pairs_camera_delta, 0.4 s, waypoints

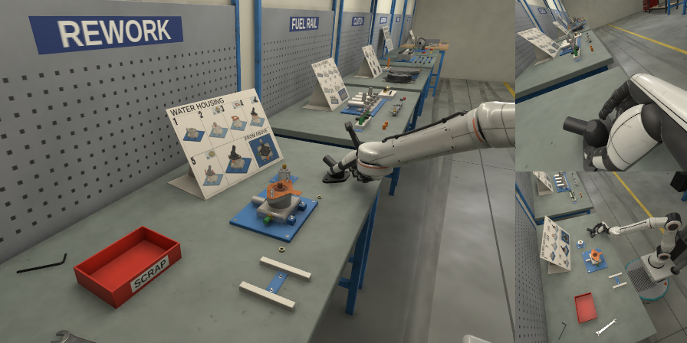R 288 -12 1128, -46 28 85, 82 -23 52, 39, tips 21 25 177, 22 108 178, 9 62 105, -14 57 90, -31 56 82. Base. Camera 1396, 0 -90 -43

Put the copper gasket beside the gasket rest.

position x=-7 y=-51 z=-89 rotation rx=-0.1 ry=+0.0 rz=-0.1 thumb thumb_x=+0 thumb_y=+0 thumb_z=+0 index index_x=-1 index_y=+0 index_z=+0 middle middle_x=+0 middle_y=+0 middle_z=+1 ring ring_x=+0 ring_y=+0 ring_z=+3 little little_x=+0 little_y=-1 little_z=+2 | base forward=+0 left=+0 turn_left=+0.0
